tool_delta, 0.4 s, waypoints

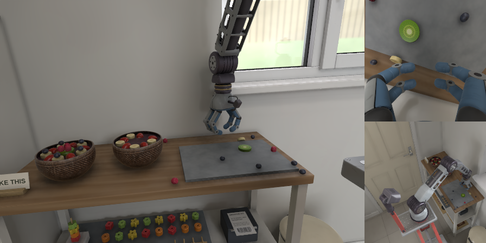R 138 271 732, 0 100 1, -89 1 -46, 36, tips 18 -26 131, 18 26 130, -18 26 130, -18 -26 130. Camera 329, -2 29 96, 100 5 0

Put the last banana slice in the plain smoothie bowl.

R512419520499491542499t500500500i500500500m500500500r500501500
